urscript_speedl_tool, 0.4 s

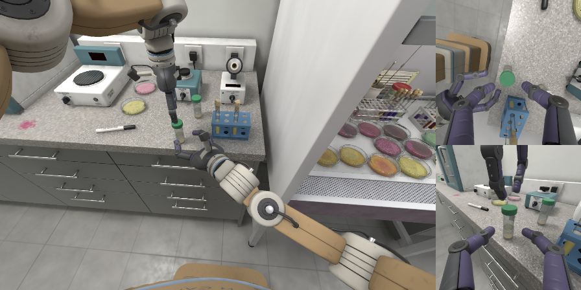R -94 414 381, -60 20 77, 79 0 62, 47, tips 0 -32 146, 0 32 147. L -128 349 426, 0 100 0, -20 0 98, 47, tips 0 32 146, 0 -32 147. Camera 480, 0 76 65, 100 0 0

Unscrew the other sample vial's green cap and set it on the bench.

speedl(in_tool([0.000, -0.001, 0.001, 0.00, 0.00, 0.00]), a=5) # right
rq_move(159) # right
set_thumb([0.000, 0.000, 0.000]) # right
set_index([0.000, 0.000, 0.000]) # right
speedl(in_tool([0.004, -0.002, 0.000, 0.00, 0.00, 0.00]), a=5) # left
rq_move(159) # left
set_thumb([0.000, 0.000, 0.000]) # left
set_index([0.000, 0.000, 0.000]) # left
